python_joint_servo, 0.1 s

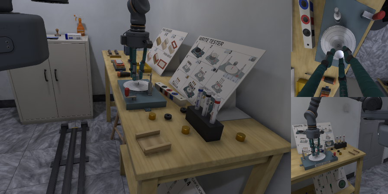R joints -5 -2 56 97 -8 31 -113, 606 63 84, 0 0 -100, -92 -38 0, 33. Torso joints 883. Base. Camera -30 -422 348, 76 50 -42, 58 -82 6
arm.servo_j([-0.095, -0.028, 0.979, 1.696, -0.135, 0.544, -1.981])
arm.gripper.move(0.033)
torso.move(0.883)
base.move(0.000, 0.000, 0.000)

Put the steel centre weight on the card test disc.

arm.servo_j([-0.090, -0.027, 0.978, 1.702, -0.134, 0.540, -1.986])
arm.gripper.move(0.000)
